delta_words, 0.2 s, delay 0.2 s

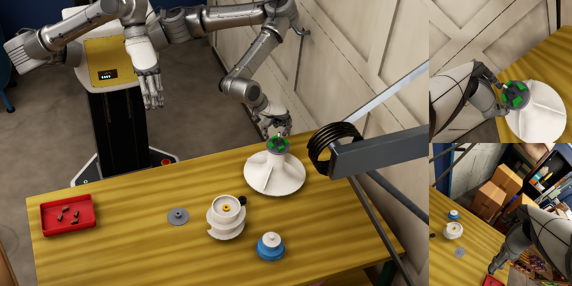R -159 1016 1225, 0 100 0, 33 0 -95, 104, tips 9 -10 133, 25 112 135, 7 113 135, -11 113 131. L 221 1365 1415, 1 100 0, -96 1 -29, 30, tips 13 -19 134, 16 -82 136, 7 -47 75, -11 -43 68. Base. Camera 1544, 1 70 71, 100 -1 0

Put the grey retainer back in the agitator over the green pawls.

R right 0 tipaway 0 L left 12 up 49 near 8 cw 9 open 2t500501500i500498500m500500504r500500503 B500500500
